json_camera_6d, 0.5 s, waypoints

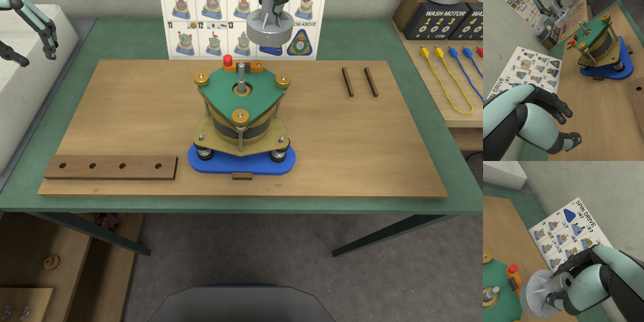R 41 -211 301, 0 49 87, -33 -82 46, 18, tips 13 22 104, 21 53 105, 4 53 105. L -299 -155 333, 0 49 87, -82 49 -28, 22, tips 13 -22 104, 20 -56 105, 5 -56 105. Base. Head 0 46. Camera 1240, 0 -49 -87
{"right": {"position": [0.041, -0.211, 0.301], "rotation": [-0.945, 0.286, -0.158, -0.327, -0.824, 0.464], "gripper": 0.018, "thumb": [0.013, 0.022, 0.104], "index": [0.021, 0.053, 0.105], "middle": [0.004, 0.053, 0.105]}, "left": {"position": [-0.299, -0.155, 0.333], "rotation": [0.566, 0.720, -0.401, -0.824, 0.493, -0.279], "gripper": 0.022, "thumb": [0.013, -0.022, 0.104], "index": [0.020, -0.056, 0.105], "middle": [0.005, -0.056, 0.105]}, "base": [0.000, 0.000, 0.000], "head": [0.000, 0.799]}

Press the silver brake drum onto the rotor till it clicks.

{"right": {"position": [-0.002, -0.165, 0.295], "rotation": [-0.945, 0.285, -0.160, -0.326, -0.819, 0.472], "gripper": 0.003, "thumb": [0.016, 0.050, 0.093], "index": [0.018, 0.039, 0.100], "middle": [0.004, 0.040, 0.099]}, "left": {"position": [-0.299, -0.155, 0.333], "rotation": [0.566, 0.721, -0.400, -0.824, 0.493, -0.279], "gripper": 0.022, "thumb": [0.013, -0.022, 0.104], "index": [0.020, -0.056, 0.105], "middle": [0.005, -0.057, 0.105]}, "base": [0.000, 0.000, 0.000], "head": [0.000, 0.799]}
